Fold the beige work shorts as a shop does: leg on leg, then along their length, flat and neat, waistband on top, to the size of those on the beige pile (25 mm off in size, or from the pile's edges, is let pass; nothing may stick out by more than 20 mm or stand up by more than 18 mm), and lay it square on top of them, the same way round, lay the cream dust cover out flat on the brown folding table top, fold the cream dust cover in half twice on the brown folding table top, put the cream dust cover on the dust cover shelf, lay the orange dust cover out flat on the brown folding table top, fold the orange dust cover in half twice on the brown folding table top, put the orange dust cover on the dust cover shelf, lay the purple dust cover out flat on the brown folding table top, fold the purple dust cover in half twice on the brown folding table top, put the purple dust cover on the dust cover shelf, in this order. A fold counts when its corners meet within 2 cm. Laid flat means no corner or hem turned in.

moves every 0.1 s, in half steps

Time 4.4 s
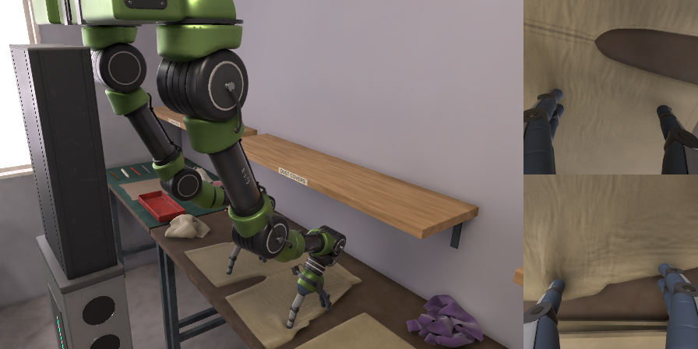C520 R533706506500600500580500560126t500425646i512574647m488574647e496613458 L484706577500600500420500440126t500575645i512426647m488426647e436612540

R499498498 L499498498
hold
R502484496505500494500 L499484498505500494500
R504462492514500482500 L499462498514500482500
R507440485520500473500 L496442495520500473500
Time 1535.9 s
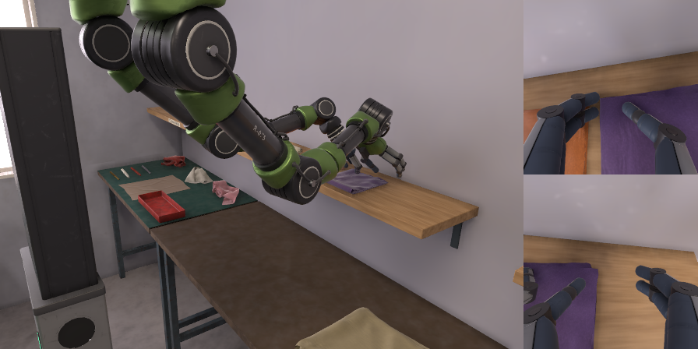C520 R593605545559577526561479423070t500456645i512542646m488543647e512579457 L575614581541579546543527414032t500525646i512476647m488476646e467577532

R501500502
hold
Lt500504500
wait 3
L497494500
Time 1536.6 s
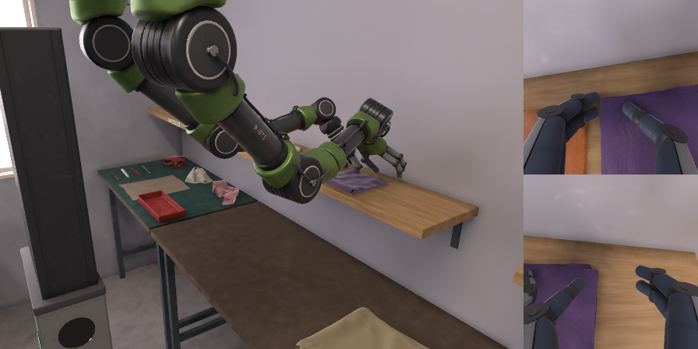C520 R593605545559577526561479423070t500456645i512542646m488543647e513579457 L575614581541579546543527414032t500525645i512476647m488476646e467577532

L496484498
L499474498
R499498498 L496466495t500501501
L483462487t500498500
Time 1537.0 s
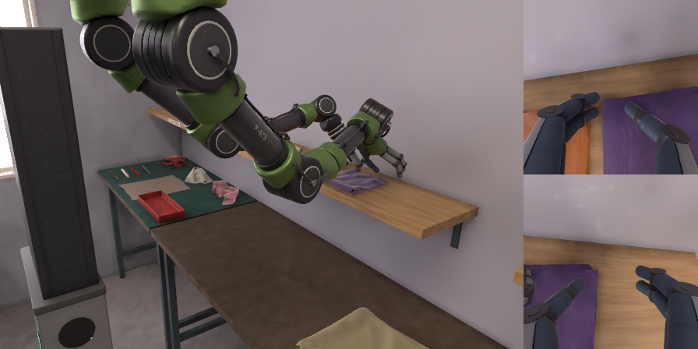C520 R594605545558577526561479423070t500456645i512542646m488543647e513579457 L575611581541579546543528414035t500528646i512476647m488476646e467576532

L466458477t500497500
L454458471
L449456468
L448456466
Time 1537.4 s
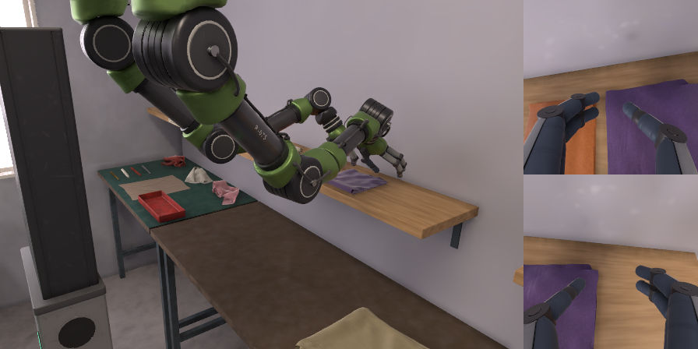C520 R594605545558577526561479423070t500456645i512542646m488543647e513579457 L569605578541579546543528414032t500526646i512476647m488476646e464580530

L451458466
L465468476
L479482485
hold
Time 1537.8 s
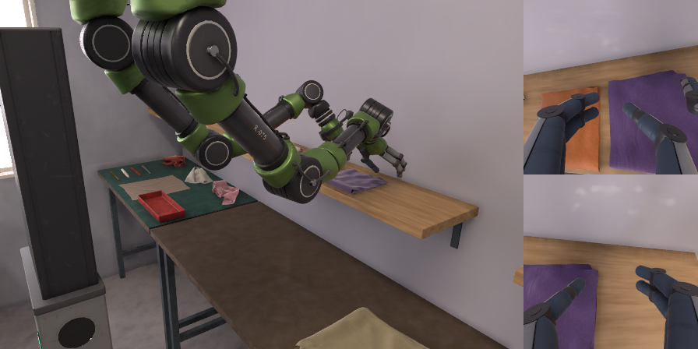C520 R594605545559577526561479423070t500456645i512542646m488543647e513579457 L564599574541579546543528414032t500526646i512476647m488476646e461584528

hold
hold
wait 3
L496496498
hold
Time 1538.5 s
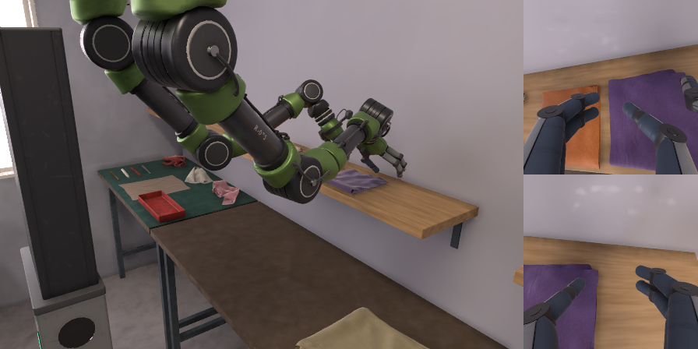C520 R594605545558577526561479423070t500456645i512542646m488543647e513579457 L563599573541579546543528414032t500526646i512476647m488476646e461584528

hold
hold
R503496490509500509500t500504500i500496500m500496500 L493498507488500494500t500504500i500496500m500496501
R508496484517500517500t500512500i500488500m500488500 L489498518476498488500t500506500i500493500m500493501
R512494476525500524500t500512500i500488500 L484498529467498485500
